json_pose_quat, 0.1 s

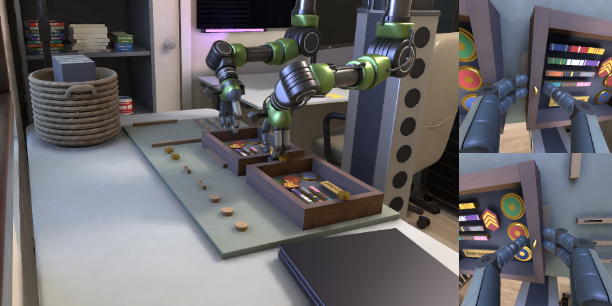R 420 -45 805, -1 17 -98, 3 -98 -17, 24, tips 0 -21 145, 12 20 147, -12 20 147. L 410 197 805, 1 -18 -98, 3 -98 18, 23, tips 0 21 145, 12 -20 147, -12 -20 146. Base. Camera 942 1192 1196, -36 -87 -33, -93 38 2
{"right": {"position": [0.420, -0.045, 0.805], "rotation": [0.087, -0.996, -0.015, 0.001], "gripper": 0.024, "thumb": [0.000, -0.021, 0.145], "index": [0.012, 0.020, 0.147], "middle": [-0.012, 0.020, 0.147]}, "left": {"position": [0.410, 0.197, 0.805], "rotation": [0.090, 0.996, 0.016, 0.003], "gripper": 0.023, "thumb": [0.000, 0.021, 0.145], "index": [0.012, -0.020, 0.147], "middle": [-0.012, -0.020, 0.146]}, "base": [0.000, 0.000, 0.000]}

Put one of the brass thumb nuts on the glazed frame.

{"right": {"position": [0.420, -0.045, 0.817], "rotation": [0.087, -0.996, -0.017, 0.002], "gripper": 0.025, "thumb": [0.000, -0.023, 0.145], "index": [0.012, 0.022, 0.147], "middle": [-0.012, 0.022, 0.147]}, "left": {"position": [0.410, 0.197, 0.814], "rotation": [0.090, 0.996, 0.018, 0.003], "gripper": 0.025, "thumb": [0.000, 0.023, 0.145], "index": [0.012, -0.022, 0.147], "middle": [-0.012, -0.022, 0.146]}}
